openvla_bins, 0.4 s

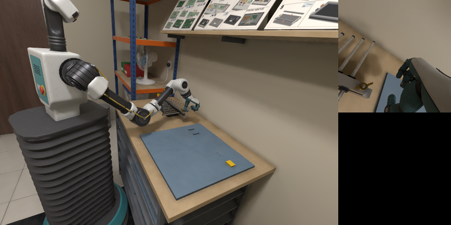R 149 -2 1071, -7 91 40, 93 -8 35, 25, tips 17 19 106, 16 74 108, 6 43 74, -10 40 66, -22 39 60. Base. Camera 542, 9 -90 -42

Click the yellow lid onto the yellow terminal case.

157 169 71 127 124 124 66 128 128 128 128 128 128 128 128 128 128 128 128 128 128 128 128 128 128
